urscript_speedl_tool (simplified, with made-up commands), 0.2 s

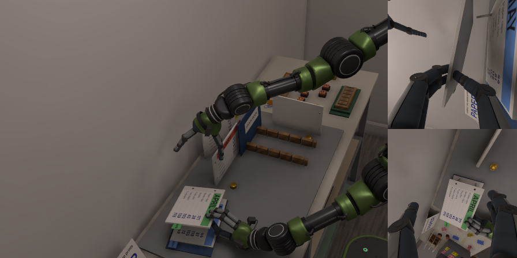R -82 999 1113, -31 95 -3, 95 31 3, 126, tips 0 -75 145, 12 74 147, -12 74 146. L -58 1138 947, -83 -24 51, -30 95 -3, 0, tips 0 8 144, 12 -9 146, -12 -9 147. Base. Camera 1243, -6 63 78, 100 10 0

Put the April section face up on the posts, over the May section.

right: speedl(in_tool([0.000, 0.000, 0.000, 0.00, 0.00, 0.00]), a=5)
right: rq_move(0)
right: set_thumb([0.000, 0.000, 0.000])
right: set_index([0.000, 0.000, 0.000])
right: set_middle([0.000, 0.000, 0.000])
left: speedl(in_tool([0.034, 0.031, 0.002, -0.01, 0.05, 0.07]), a=5)
left: rq_move(255)
left: set_thumb([0.000, 0.000, 0.000])
left: set_index([0.000, 0.000, 0.000])
left: set_middle([0.000, 0.000, 0.000])
set_base([0.000, 0.000, 0.00])
